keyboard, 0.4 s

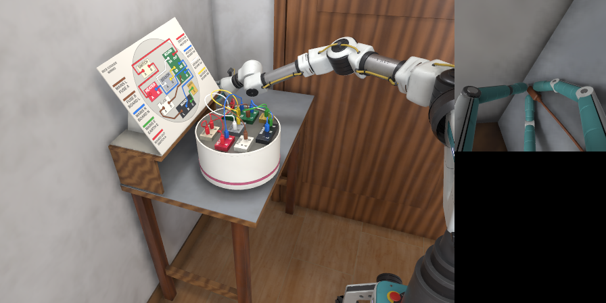R -162 799 1390, -76 58 29, 54 81 -21, 12, tips 0 -12 199, 12 5 199, -11 5 199. Base. Camera 1553, -4 61 79, 100 7 0

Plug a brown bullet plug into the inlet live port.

> x12 thumb 0 6 -3 index -7 -5 -4 middle 8 -5 -4
